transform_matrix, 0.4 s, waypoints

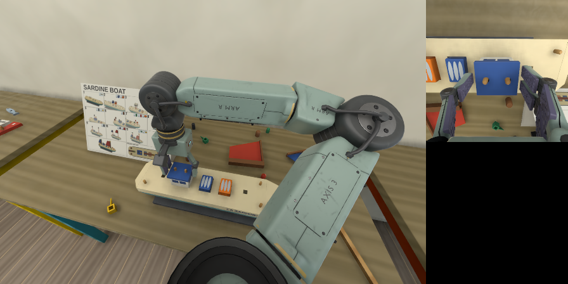R 487 173 947, -1 0 -100, 0 100 0, 78. Base. Head 12 44. Camera 236 17 1333, 70 15 -70, 21 -98 0
matrix: -1.000 0.002 -0.012 0.487 0.002 1.000 0.003 0.173 0.012 0.003 -1.000 0.947; gripper: 0.078
base: 0.000 0.000 0.000
head: 0.211 0.769

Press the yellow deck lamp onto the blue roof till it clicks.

matrix: -1.000 0.002 -0.014 0.487 0.002 1.000 0.003 0.170 0.014 0.003 -1.000 0.969; gripper: 0.075
